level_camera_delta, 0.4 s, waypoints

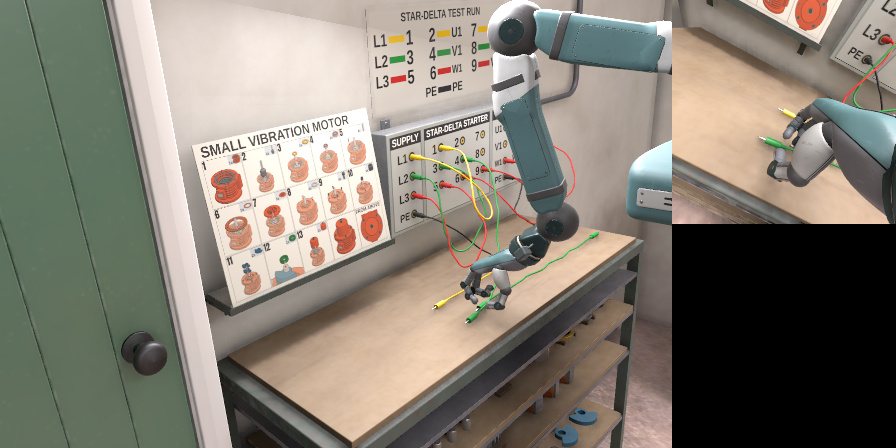R 253 567 1022, -24 95 -19, -64 0 77, 10, tips 18 29 107, 18 65 108, 6 44 75. Camera 1472, -3 33 94, 100 9 0

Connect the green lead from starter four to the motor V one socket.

R484535512499501500500t500500499i500500500m500500500
